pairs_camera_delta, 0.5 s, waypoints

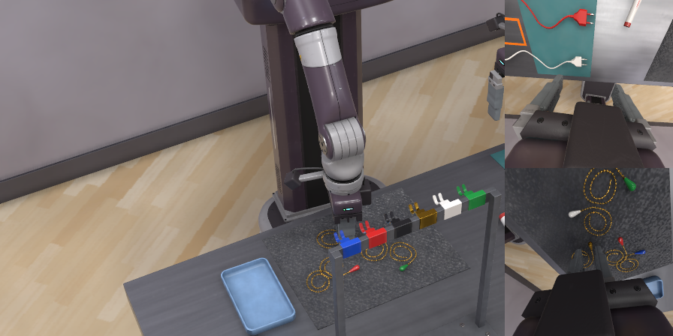R 169 118 1526, 10 75 66, 7 65 -75, 24. L 496 -118 1553, 10 75 65, -96 25 -15, 94. Base. Camera 1128, -10 -76 -65

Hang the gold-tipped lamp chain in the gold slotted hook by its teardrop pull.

R: position x=+23 y=+17 z=+10 rotation rx=+0.1 ry=+0.5 rz=-0.4 | L: position x=+0 y=+0 z=+0 | base forward=+0 left=+0 turn_left=+0.0
